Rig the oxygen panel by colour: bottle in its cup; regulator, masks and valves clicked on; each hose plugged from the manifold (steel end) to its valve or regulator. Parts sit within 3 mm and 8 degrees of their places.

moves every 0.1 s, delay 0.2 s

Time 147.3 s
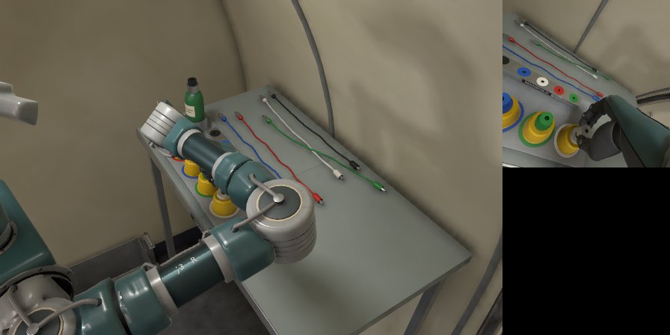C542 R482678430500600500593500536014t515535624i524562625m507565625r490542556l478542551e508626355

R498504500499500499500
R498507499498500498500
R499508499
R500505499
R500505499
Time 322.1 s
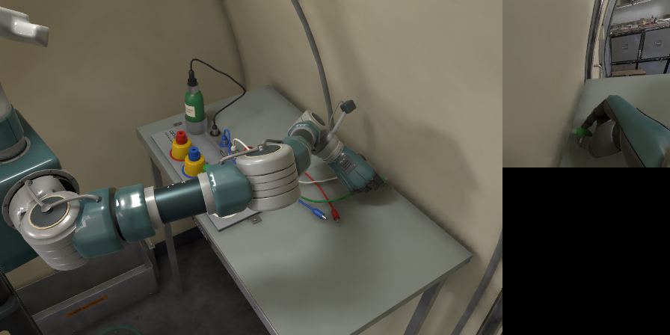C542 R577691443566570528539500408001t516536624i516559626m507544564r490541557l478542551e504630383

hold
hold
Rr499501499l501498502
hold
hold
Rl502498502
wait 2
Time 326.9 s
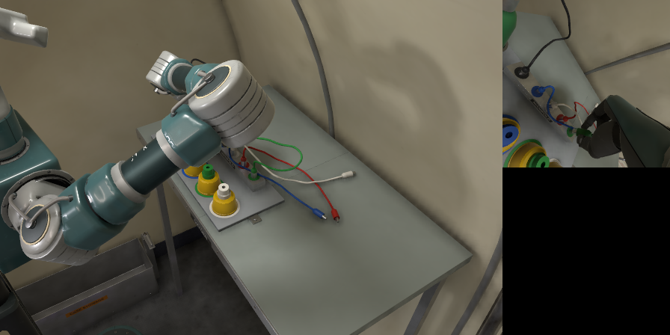C542 R484667452521594472580500559002t515536624i516559626m507545563r490543556l480538554e490593381

R481516491500500500500
R491512497
R496505499
hold
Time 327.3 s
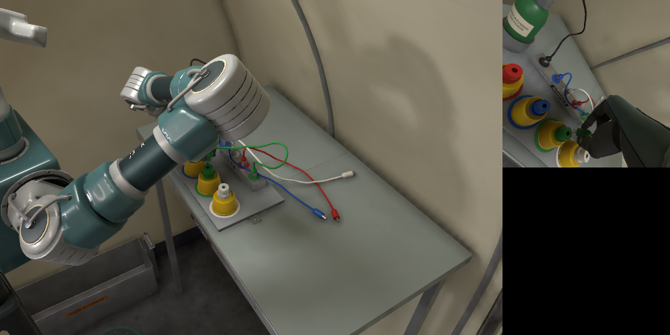C542 R473672446521594472581500559002t515536624i516559626m507545563r490543556l480538554e488592384

hold
hold
hold
hold
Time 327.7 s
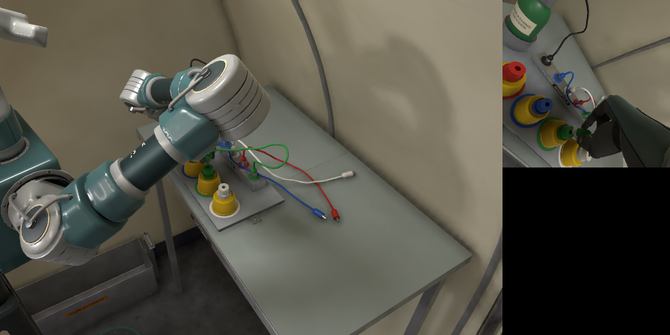C542 R473673446520594472581500559002t515536624i516559626m507545563r490543556l480538554e488592385

R498500501
hold
hold
R499500500
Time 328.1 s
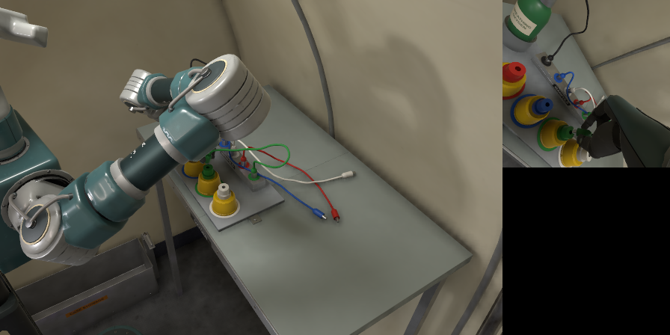C542 R473673446520594472581500559002t515536624i516559626m507545563r490543556l480538554e488592385

hold
hold
hold
hold
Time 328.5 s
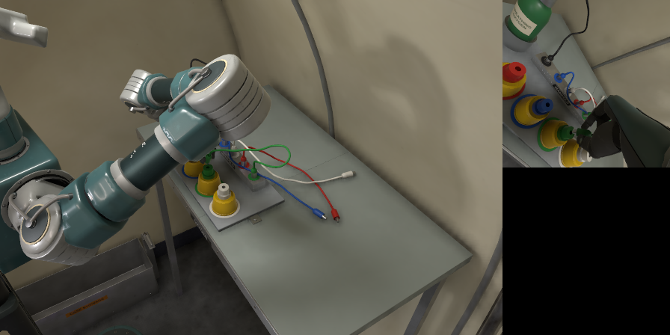C542 R473673446520594472581500559002t515536624i516559626m507545563r490543556l480538554e488593385

hold
hold
hold
hold
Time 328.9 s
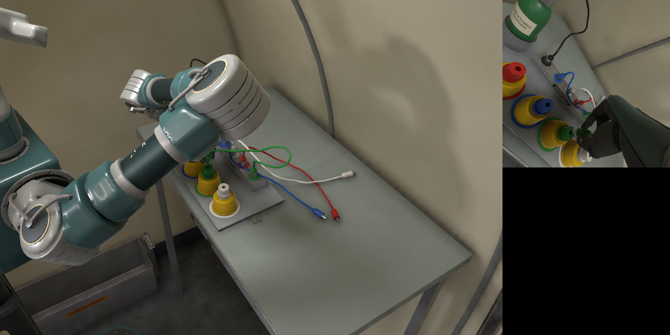C542 R473673446520594472581500559002t515536624i516559626m507545563r490543556l480538554e489593385

hold
R498502499
R497505498
R498506497
R500504498
R502503499
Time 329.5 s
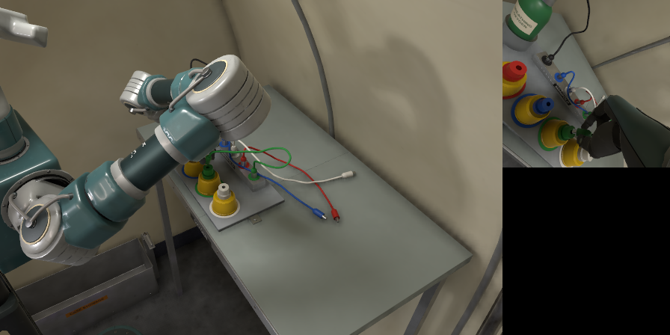C542 R473674446520594472581500559002t515536624i516559626m507545563r490543556l480538554e489593385

R502503499
hold
hold
hold
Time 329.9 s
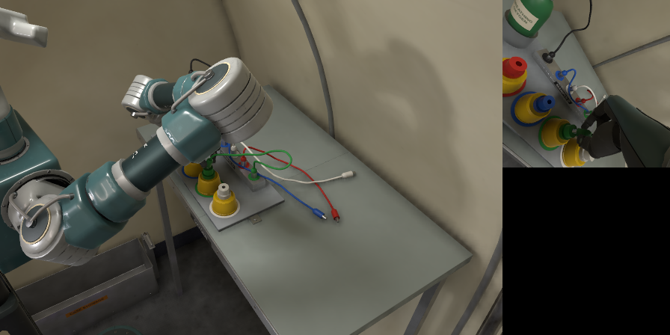C542 R474676445520594472581500559002t515536624i516559626m507545563r490543556l480538554e489594385

hold
hold
hold
R499500499
hold
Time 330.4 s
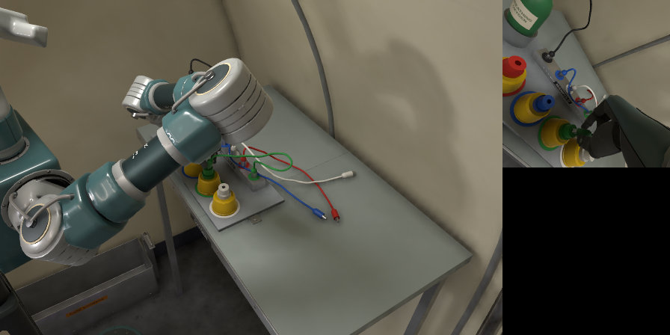C542 R474676445520594472581500559002t515536624i516559626m507545563r490543556l480538554e490594385

hold
R499500500
hold
hold
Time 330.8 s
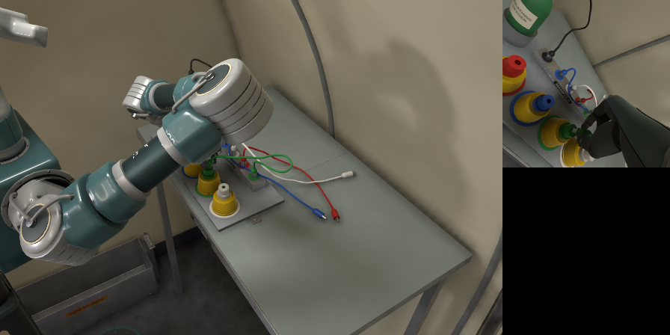C542 R474676445520594472581500559002t515536624i516559626m507545563r490543556l480538554e490594385

R500501500
R501502499
R500502499500500501500
hold
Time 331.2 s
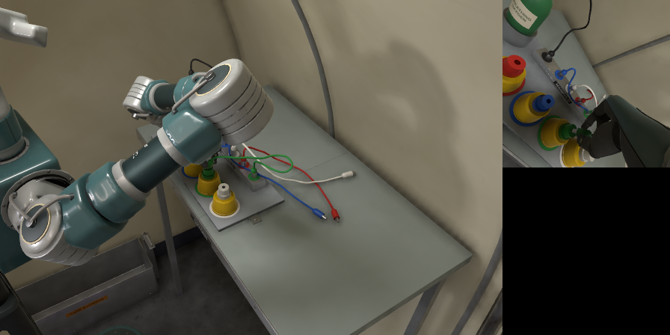C542 R474676445520594472581500559002t515536624i516559626m507545563r490543556l480538554e490594384

R499501500500500500500
hold
hold
hold
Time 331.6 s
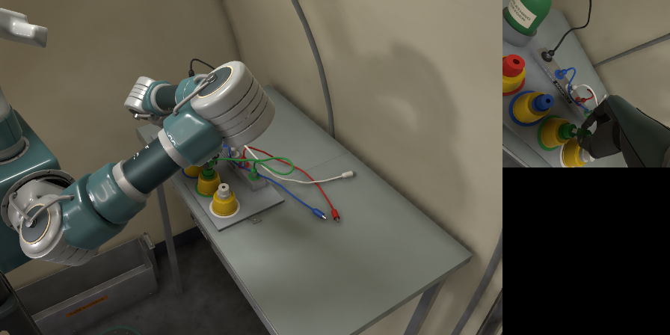C542 R474676445520594472581501559002t514536624i516559626m507545563r490543556l480538554e490595384

hold
hold
hold
hold
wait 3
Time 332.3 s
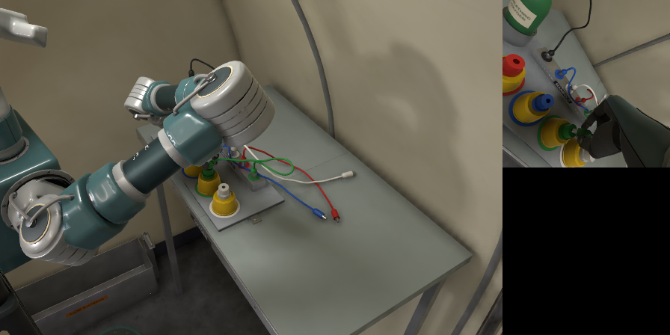C542 R474676445520594472581501559002t514536624i516559626m507545563r490543556l480538554e490595384

hold
hold
R497500502495500495500
R495500504489500490500
R493500506486500486500e475490541
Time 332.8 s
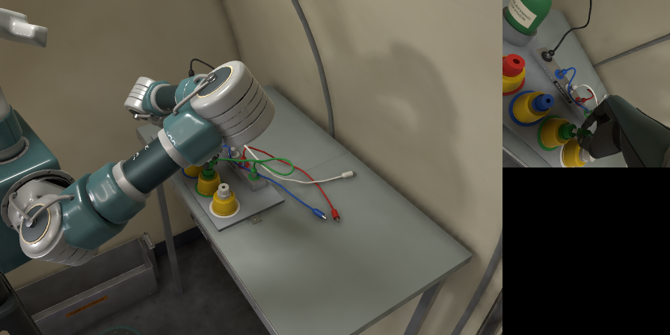C542 R474676445520594472581501559002t514536624i516559626m507545563r490543556l480538554e490595384

R494501506486500486500
R494502505486500486500
R495502504485500487500
R494502504485500486500
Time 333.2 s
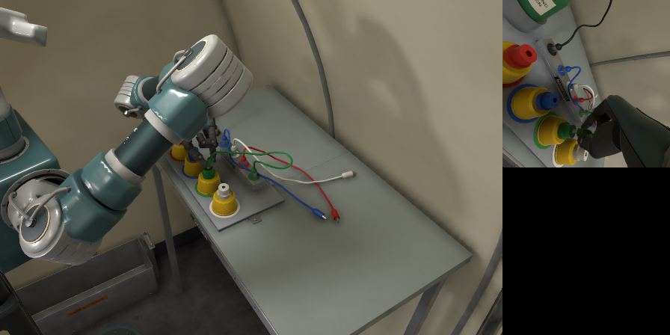C542 R473676446535582455580498559001t514536624i516559626m507545563r490543556l480538554e482591398

R495502504487500487500
R496502503492500491500
hold
hold
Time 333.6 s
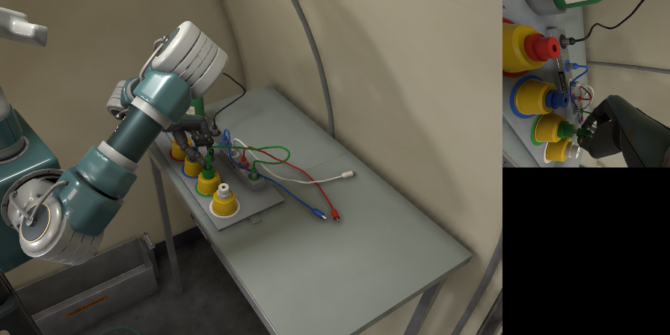C542 R472676448548565441580495560002t514536624i516559626m507545563r490543556l480538554e472593412

hold
R499500499500500500500
hold
hold
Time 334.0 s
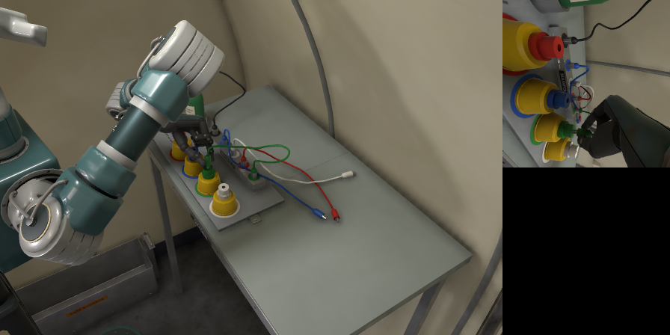C542 R472676448549563440580495560002t514536624i516559626m507545563r490543556l480538554e471593414

hold
R499501499
R499503499
R499505499
R498506500e506509502
R498506499e506510502
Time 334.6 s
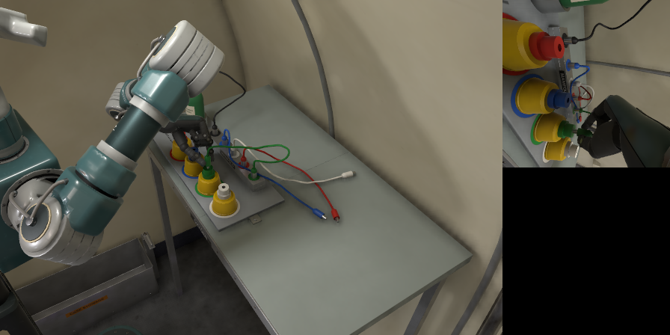C542 R472676447549563440580495560001t514536624i516559626m507545563r490543556l480538554e471593414

R499507499
R500506498
R499505498
R499502498
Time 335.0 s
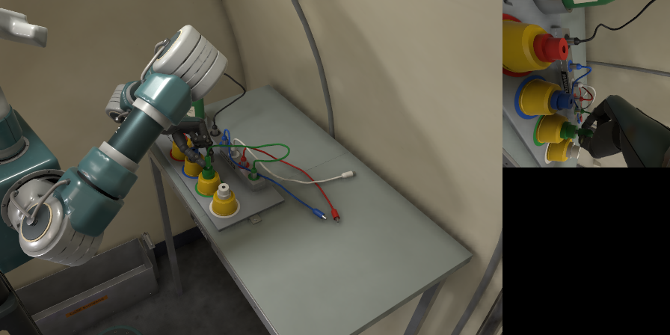C542 R472678448549563440580495560001t512537624i515560626m507545563r490543556l480538554e472596415

R500499498
R500497498
R500497498
hold
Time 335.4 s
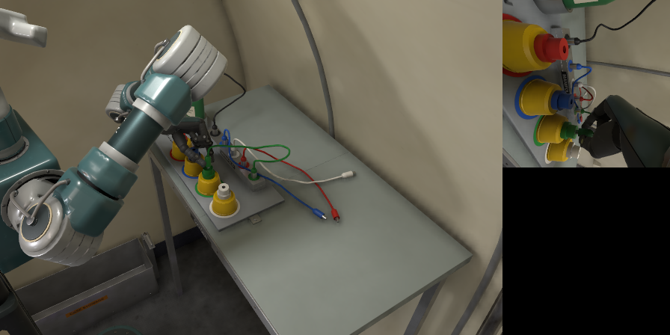C542 R472678448549563440580495560001t512537624i515560626m507545563r490543556l480538554e472596415

R499498499
hold
hold
hold
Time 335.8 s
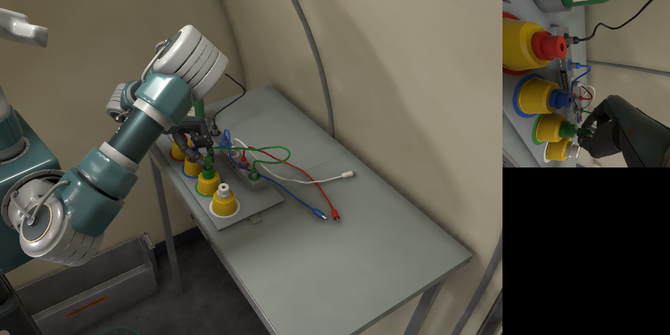C542 R472677447549563440580495560001t514536624i515560626m507545563r490543556l480538554e472595414

R499500500t501507498i501492498l500500501
Rt499500500i500501500l500500501
Rt500499500l501500500
R499499500501500501500t500499500i500502500l501500500
R500496499506502505500t501498500i500502500
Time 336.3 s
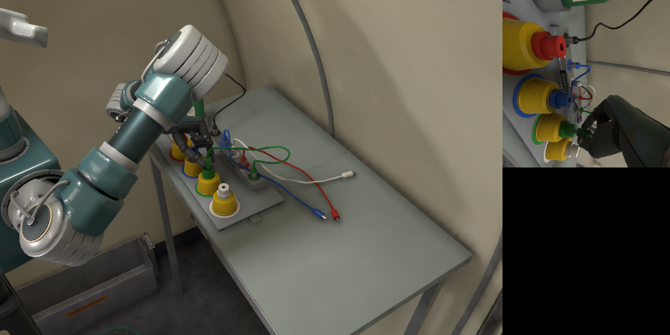C542 R472677447549563440580495560002t514535624i515560626m507545563r490543556l479538554e472595414

R501493498511504509500t500497500i499503500
R502492498513505511500t500495500i499504500m500498503r500498504l500500502
R502493498513505511500t500496500i499503499m500499503r500499503
R501493498514504511500i500501499m500499507r500498507l500501504
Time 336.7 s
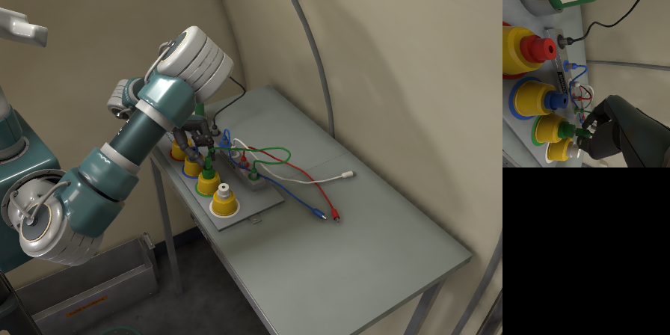C542 R472676447543570444582496558006t515533625i515563626m507545563r490543556l479538554e475594410

R501492497515504511500t501499500r500500504
R501492497516505511500r500499503l500501503
R501492497515505511500m500500502r500500502
R501494497515504510500m500500502r500500502
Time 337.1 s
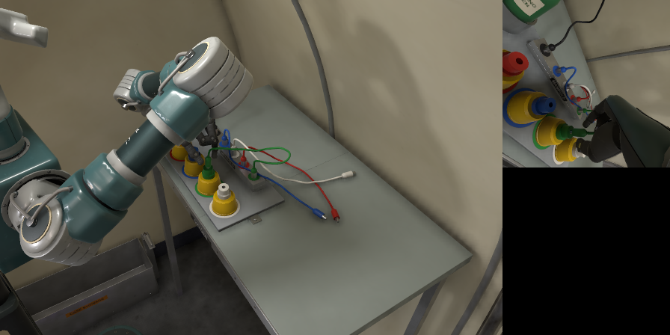C542 R473674447528586457586498552010t515529625i515565625m507543569r490541562l479539558e483593398

R500495497514504509500r500500502
R500497497515504509500m500500502r500500502
R500498498515504509500m499500502
R500499498510503506500m499500502r500500502e508504480
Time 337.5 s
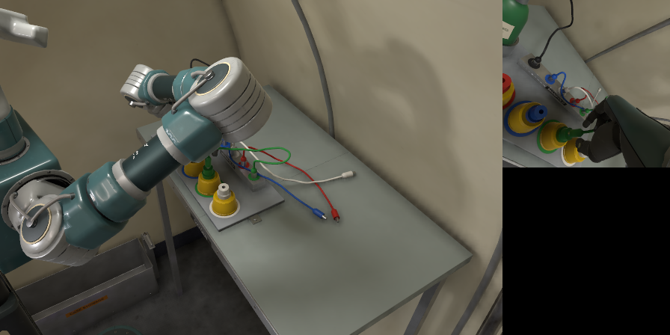C542 R473672446513596475589499546010t515529625i515565625m507543572r490541564l478539559e490595385

R499500499
hold
hold
hold
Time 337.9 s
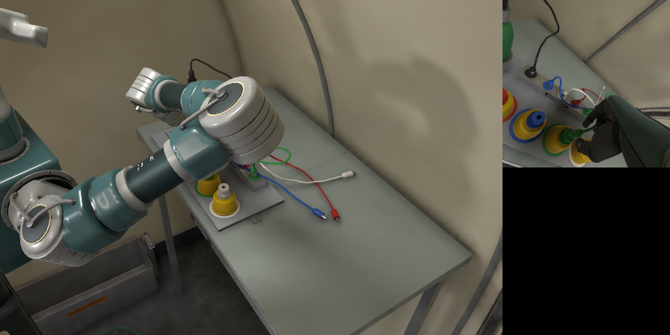C542 R473671446504599489591501542010t515529625i515565625m506543574r490541566l478539559e493596377

hold
hold
hold
R499500499
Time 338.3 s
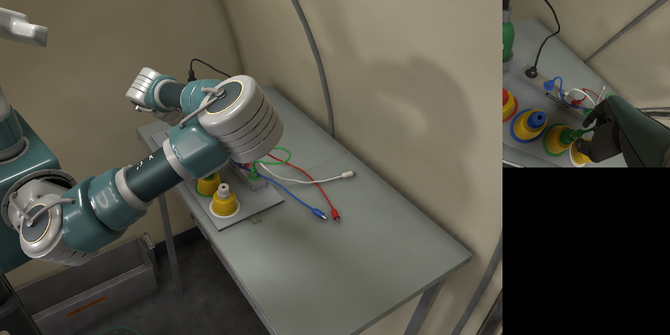C542 R473671446505599489591501542010t515529625i515565625m506543574r490541566l478539559e493596377

hold
hold
hold
R499499502t500503500i500498500
R500499502t500505500i500495500
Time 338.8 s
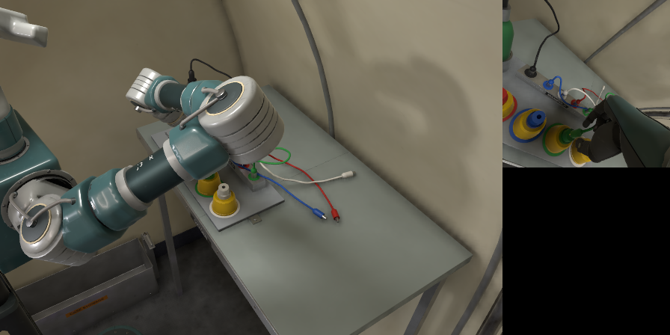C542 R473671446505599489591501542010t515529625i515565625m506543574r490541566l478539559e493596376

Rt500505500
Rt500505500i501495500
R499500500t500505500i501495500
R499501500t500505500i501495500
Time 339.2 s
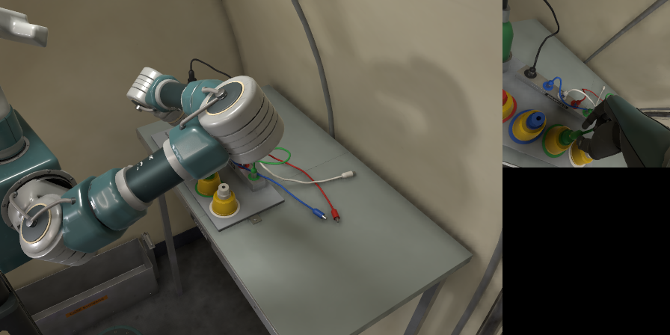C542 R474671446505599489591501542004t515534625i515561625m506543574r490541566l478539559e493596377

R498501501t500505500i500495500
R497502501t500500499i500495500
R496504501t500505499i500496499
R497507501t501510497i502490497m500500498r500500498l501500499
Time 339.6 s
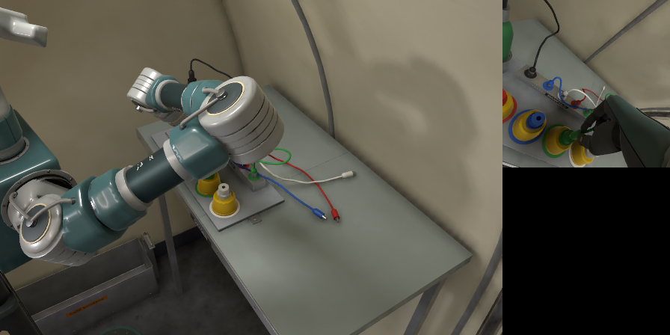C542 R474672446505599489591501542000t515538625i516557626m506543574r490541566l478539559e493597377

Rm501500497r500500497l501500498
R498506500
R498505499m500500497r500500497l500500498
hold
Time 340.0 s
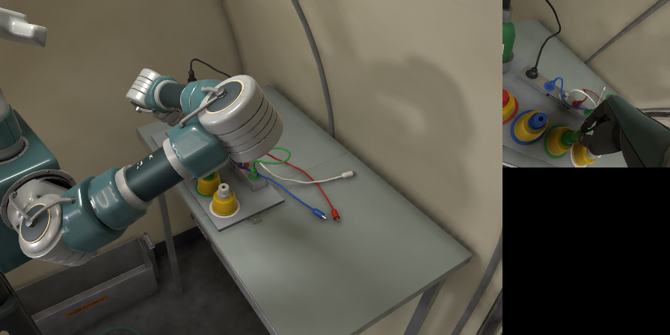C542 R473672447505599489591500542000t514539624i516557626m506543572r490541564l479539558e493597378

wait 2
R497505498
R496505497
R496508497
R497511498
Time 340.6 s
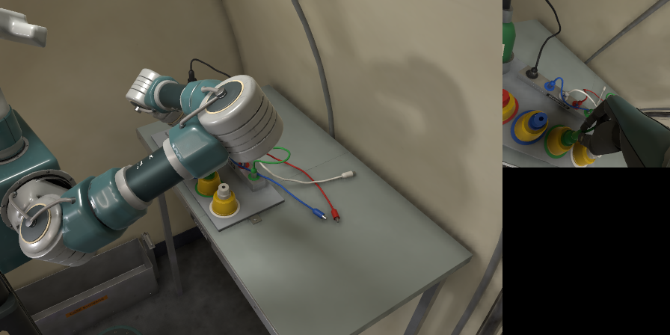C542 R473672447505599489591500542000t514539624i516557626m506544570r490541562l479539556e493597378

R498514498
R498516498
R498518497499500501500
R498517498
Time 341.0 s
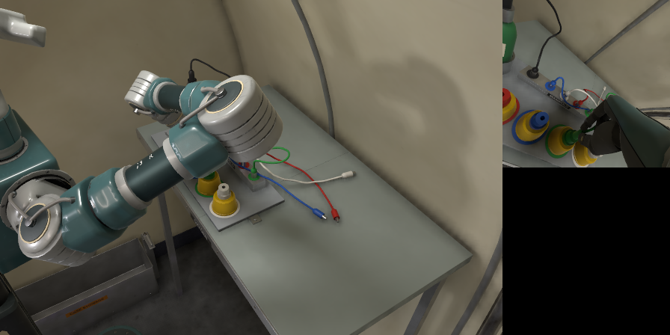C542 R472674447505599489591499542000t514539624i516557626m506544570r490541562l479539556e493597378

R498517498
hold
R499511498
R499505498
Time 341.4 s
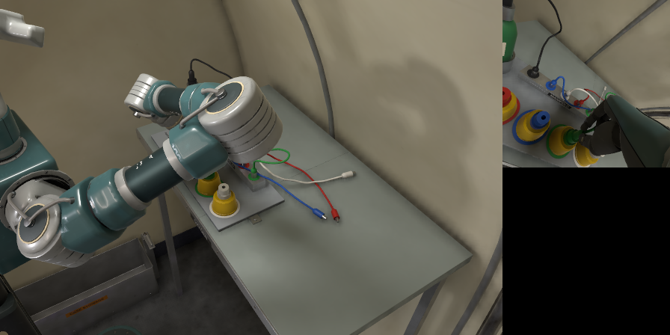C542 R472674447506599491591498542000t513539624i516557626m506544570r490541562l479539556e494598379

R499500498
R499496498
R498496499
Rm500500499r500501499l500501499
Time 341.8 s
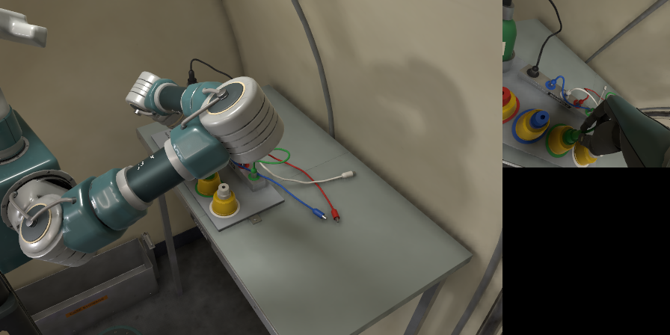C542 R473673447505599489591500542000t514538625i517556626m506543569r490541562l479539556e494598378

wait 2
Rm500500498r500500498l501500499
Rl501500498
R498498500m500501498r500501497
R498497500m500501498l500501498
hold
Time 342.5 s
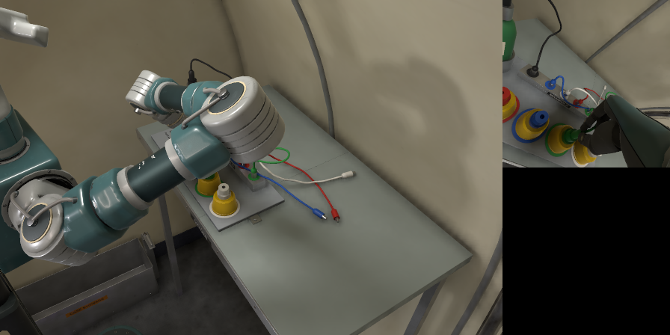C542 R473673446505599489591501542000t514539625i517556626m506544567r490541560l479540555e494597378

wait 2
Rt501507498i500492497
R498499501t501499499i500500498m500500502r500499503l501498502
R498498501t501490500i499508499m500499507r500498504l500499503
R499497499t501488500i499511500m500499505r500498507l500498506
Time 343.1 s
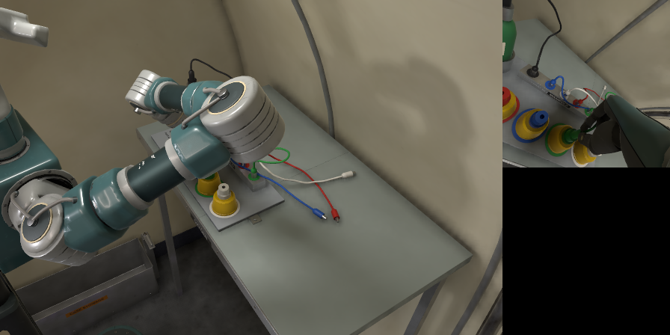C542 R472673446505599489591500542000t514539625i516556626m506545566r490542558l478541553e493597378

R504493492t500488500i498511500m500500503
R512491487t500494500i499506500m500500502r500500504l501499504
R527491496i500502500m500500502
R540493510m500500502e505507484
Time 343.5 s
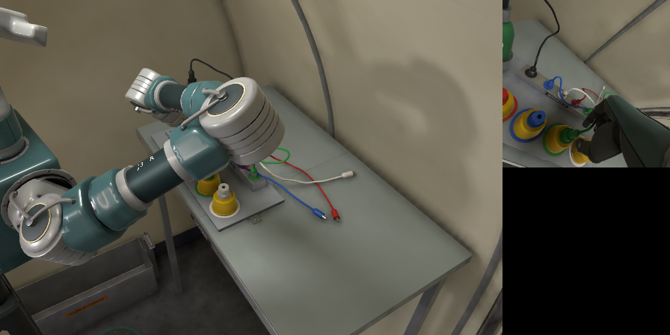C542 R474671445505599489591500542013t515528624i515566625m506544571r490540565l478539559e494597376

R544489515498499498500m500500502
R540486509496497496500i500499500
R536494497492494493500
R537508486489492491500t500501500
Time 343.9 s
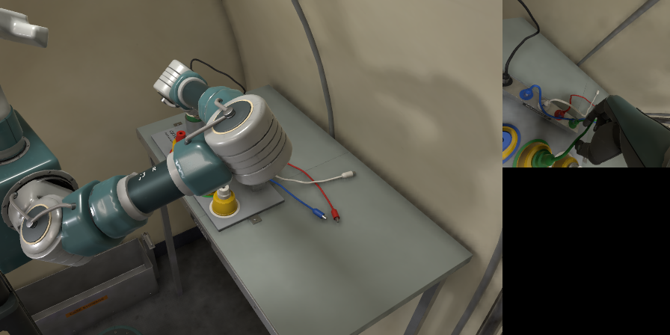C542 R489667447506599487590500543015t515526624i515567625m506544574r490540566l479539560e496599368

R538517481486490489500
R539518481486489489500
R539517481486489489500
R538517481486490488500
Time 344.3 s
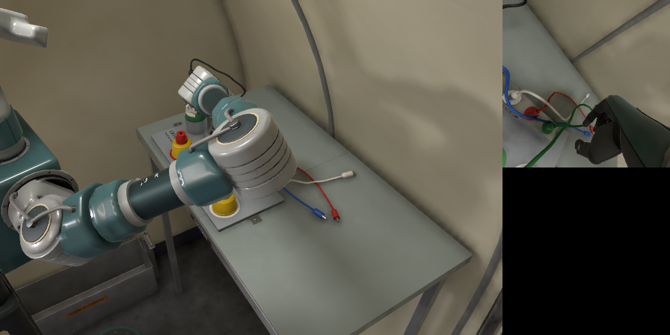C542 R506670441520594473584498554014t515527624i515567625m506544574r490540566l479539560e497601364

R537520481486490488500e508517489
R535523482487489489500e511528488
R532527484487490490500e512531489
R527529486489492491500e509526493
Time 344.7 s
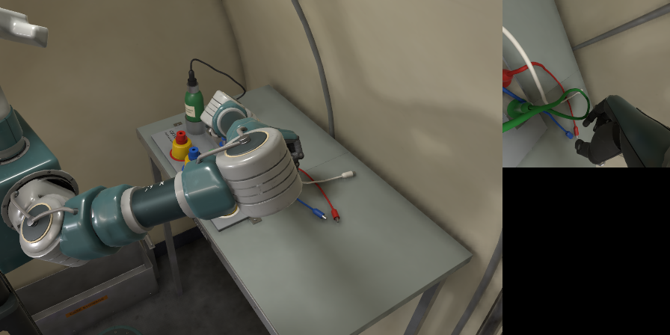C542 R522677432538583459575498566014t515527624i515567625m506544574r490540566l479539560e499605360

R519527491493495494500e507523496
R513522494e506523494
R507512497e504516494
hold
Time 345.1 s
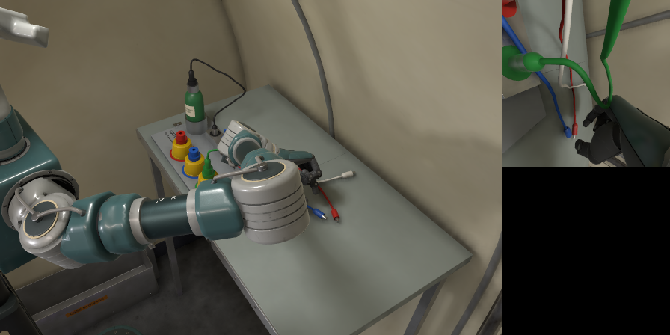C542 R533688427550573453568501573014t515527624i515567625m506544574r490540566l479539560e503616356

hold
hold
R498500500
R499501499501499500500
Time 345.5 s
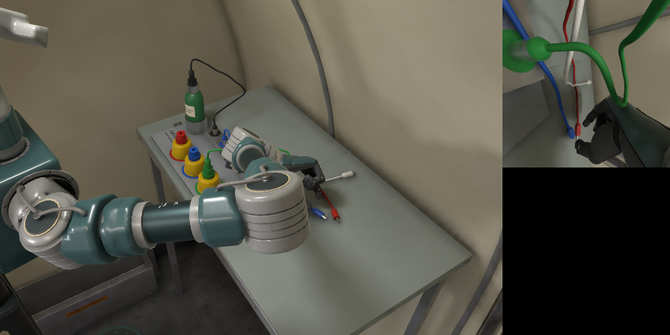C542 R535690426550573453568500573014t515527624i515567625m506544574r490540566l479539560e504620355

R503508497502497502500
R506515494504494504500
R507519494504494504500
R504517496503496503500
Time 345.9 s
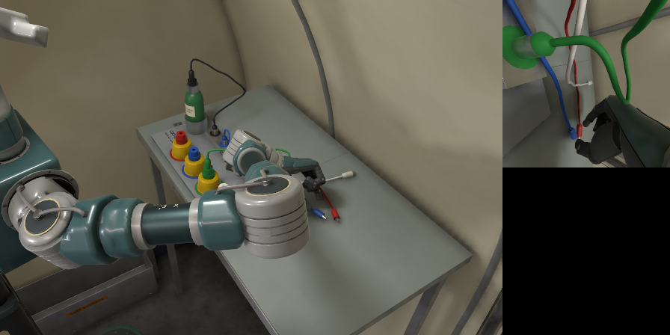C542 R536693425550575456566500575014t515527624i515567625m506544574r490540566l479539560e504621354

R501510499501498501500
hold
R498500500
hold
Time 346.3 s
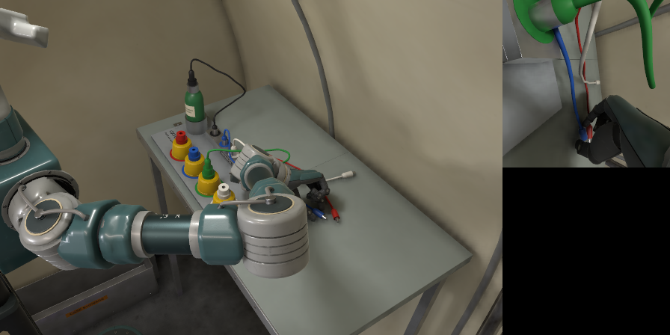C542 R538698424550578461562500578014t514527624i515567625m506544574r490540566l479539560e504625348

hold
Rt501500500
R499500500t501503500i499497500
R499501500t501505500i500495500
R500503500i500495500
R500503500t501505500i500494500
R499504499t502505500i501494500
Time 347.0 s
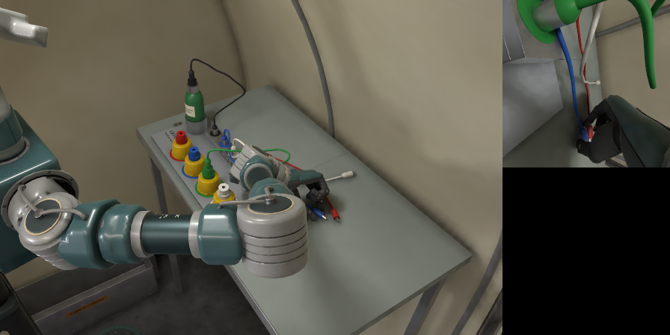C542 R537699424550578461562500579010t514529624i515564626m506544574r490540566l479539560e504625348

R499503499t502505500i501494500
Rt501505500i501492500
Rt501506500i501491499
Rt501506498i501491497
